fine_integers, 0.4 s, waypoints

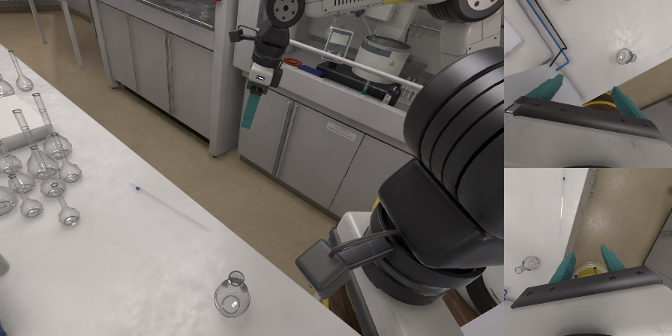R 646 -270 308, 12 -6 -99, -23 -97 3, 58. L 592 238 328, 0 0 -100, 0 -100 0, 110. Camera 741 335 647, -16 -75 -64, -99 9 14
64562,-26972,30771,30712,-3558,2013,5800,59188,23761,32819,-31411,-10,9,11000

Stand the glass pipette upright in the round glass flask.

77742,-25859,22998,29945,-5741,3505,5000,59171,23749,32829,-31416,-9,14,11000
